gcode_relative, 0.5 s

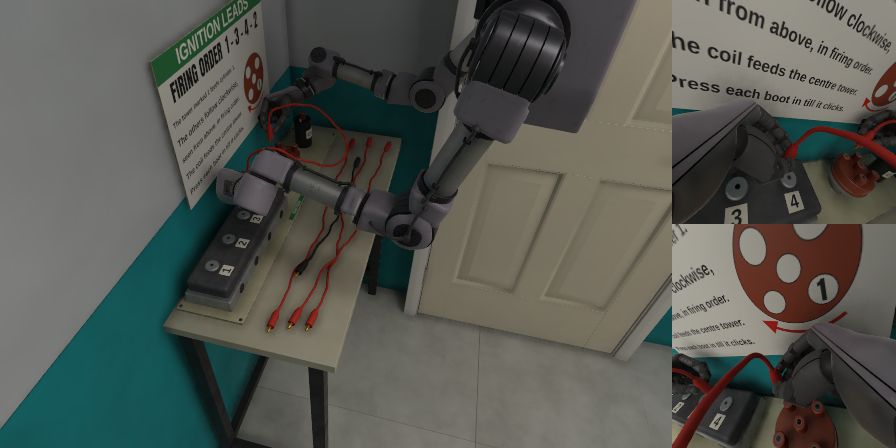R 622 -108 974, -10 81 -57, 99 13 1, 9, tips 14 33 124, 21 58 125, 5 56 125, -12 43 55, -28 40 50. L 580 98 956, 10 -81 -57, -99 -12 0, 9, tips 14 -33 124, 21 -59 125, 5 -57 125, -12 -43 55, -28 -40 51. Base. Camera 37 864 1647, 27 -68 -68, -93 -38 1

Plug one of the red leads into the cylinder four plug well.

T1 G91 G1 X-1.6 Y4.6 Z-14.4 A-1.6 B-0.3 C0.0 S0.0
T2 G91 G1 X-1.3 Y-20.8 Z-18.3 A1.2 B-1.1 C0.0 S0.0
